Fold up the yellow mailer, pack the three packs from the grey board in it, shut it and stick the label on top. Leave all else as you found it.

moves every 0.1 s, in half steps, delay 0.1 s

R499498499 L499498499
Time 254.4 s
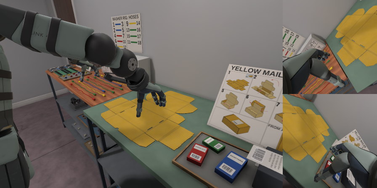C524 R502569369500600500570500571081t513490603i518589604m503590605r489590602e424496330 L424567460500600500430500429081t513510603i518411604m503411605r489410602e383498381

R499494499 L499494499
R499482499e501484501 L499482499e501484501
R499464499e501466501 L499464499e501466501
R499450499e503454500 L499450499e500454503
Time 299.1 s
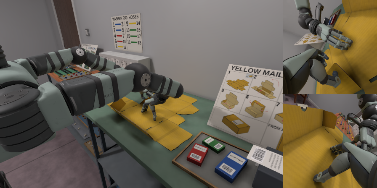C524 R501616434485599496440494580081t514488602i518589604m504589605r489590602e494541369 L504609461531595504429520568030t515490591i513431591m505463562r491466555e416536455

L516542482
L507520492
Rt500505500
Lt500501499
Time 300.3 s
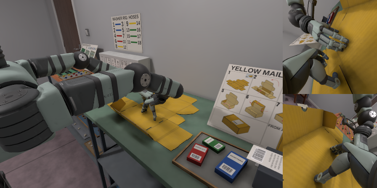C524 R501616433485599496440494580081t514489602i518589604m503590605r489590602e493541369 L507614458531595504429521567031t513491591i513431591m505463562r491466555e418540454

R491540488 L462414547499492497500
Rm499492503 L449416549498494499500t501500500
Rt498506501 L439436550496494500500t501500500
L429460551493494503500t500499500
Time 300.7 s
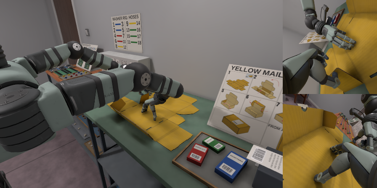C524 R501616433485599496440494580081t514489602i518589604m504590605r489590602e493541369 L500600466532594505426522563030t513490591i513431591m505463562r491466555e411527458

Rt498506501 L418488553493496508500t499500500e436480529
L411506554492496509500
Rt498507501m500491503 L406520551491494511500
L405524545491494511500
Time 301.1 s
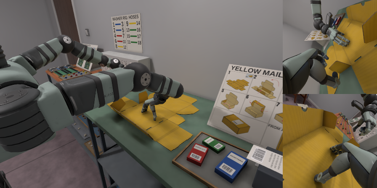C524 R501616433485599496440494580081t513489602i518589604m503591605r489590602e494541369 L480595478528596501422522559030t512490591i513431591m505463562r491466555e395521465

L405530536490494513500
L410536529488494512500
L422546516488494512500
Rm500490504 L441558501491494511500
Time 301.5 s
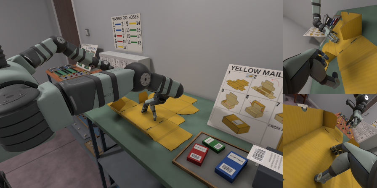C524 R501616433485599496440494580081t513489602i518589604m503591605r489590602e494541369 L460602485521598495418520554030t512490591i513431591m505463562r491466555e385522468

L464564494494496510500
Rt497507502 L483566494496498507500
Rm500490503 L493546496
L498520499
